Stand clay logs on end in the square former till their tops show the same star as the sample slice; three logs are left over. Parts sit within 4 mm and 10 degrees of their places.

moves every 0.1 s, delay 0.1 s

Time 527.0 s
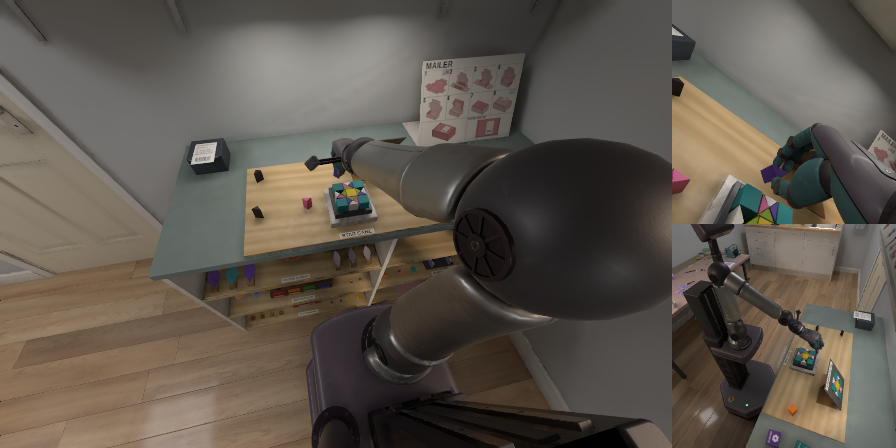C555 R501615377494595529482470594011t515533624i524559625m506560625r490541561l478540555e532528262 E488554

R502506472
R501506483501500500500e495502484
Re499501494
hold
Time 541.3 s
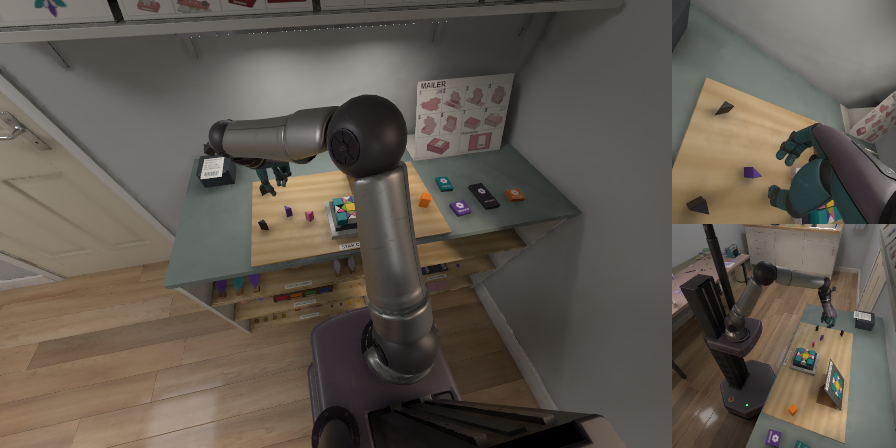C555 R453630375517596479526517595034t515522624i524572626m506571625r490540566l479539559e509544312 E488554

R505509491485480493500e499505509
R506509491483478493500e500506510
R506508490482476494500e502507512
R506508490480474495500e503509514
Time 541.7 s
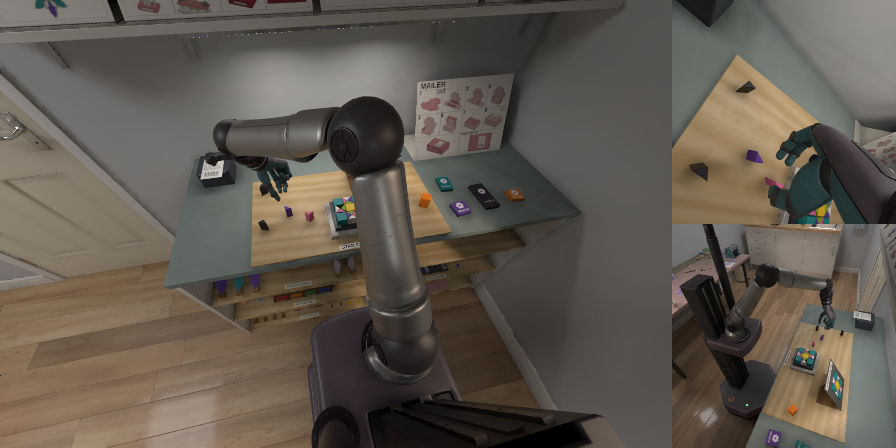C555 R455634372531589467505533594034t515522624i524572626m506571625r490540566l479539559e509546315 E488554

R506507490479471496500e503510514
R507507491478469497500e504510515
R507506491478467498500e504511515
R507506492478466500500e505511516
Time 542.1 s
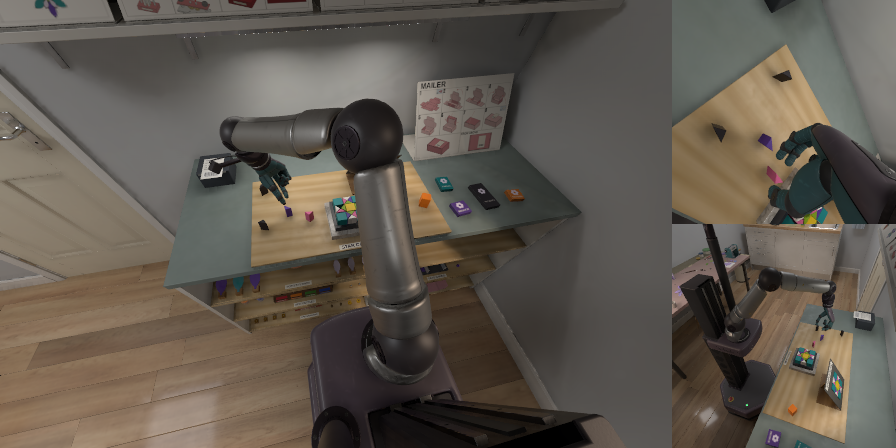C555 R457636368548578460477555580034t515522624i524572626m506571625r490540566l479539559e510549320 E488554

R508505493478464502500e506512516
R507504494478463504500e506512516
R507504496478462506500e506513516
R506503497478461508500e507514517
